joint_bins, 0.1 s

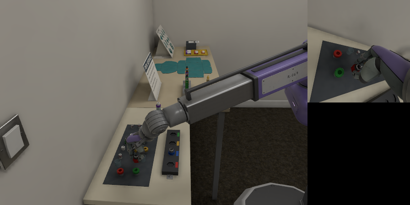R joints -34 78 233 -36 -62 71, 739 357 50, 0 0 -100, 91 -42 1, 20, tips 15 29 122, 24 63 123, 7 64 122, -8 28 68, -16 31 58. Torso joints 697. Base. Camera 423 1030 671, 28 -84 -46, -96 -29 -6

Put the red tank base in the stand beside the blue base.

125 127 112 127 125 135 12 128 129 128 128 128 128 128 128 128 128 128 128 128 128 128 128 128 128 128
